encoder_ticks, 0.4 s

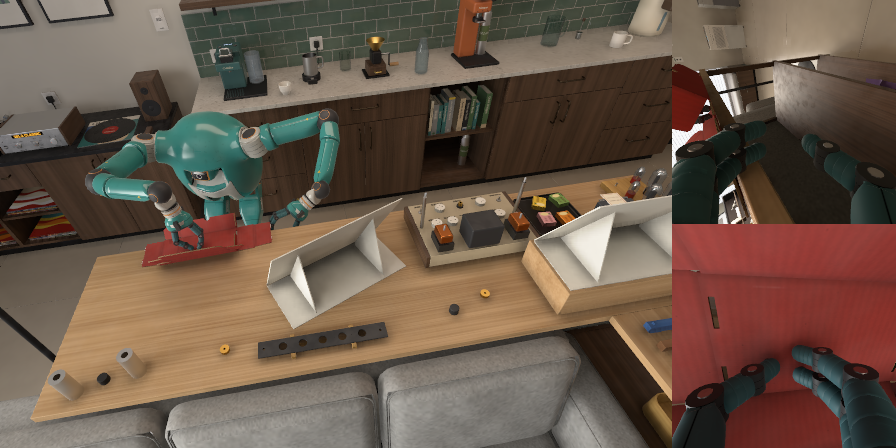R joints 128 38 -74 81 97 -83 -34, 560 58 890, 10 19 -98, -29 95 15, 11, tips 0 -12 143, 12 16 147, -12 16 147. L joints 113 121 -111 115 -10 43 64, 436 334 828, 37 -77 -53, -1 56 -83, 33, tips 0 26 145, 12 -25 147, -12 -24 146. Torso joints 324. Base. Camera 1511 638 1854, -73 -5 -68, 0 100 -7
3504,2479,1201,2967,3154,1105,1657,11,0,-12,143,12,16,147,-12,16,147,3328,3428,784,3356,1940,2533,2771,33,0,26,145,12,-25,147,-12,-24,146,324,0,0,2048

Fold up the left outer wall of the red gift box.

3488,2473,1194,2964,3147,1121,1652,27,0,-28,150,12,16,147,-12,16,147,3364,3468,875,3399,1843,2553,2956,33,0,26,145,12,-25,147,-12,-25,146,325,0,0,2048
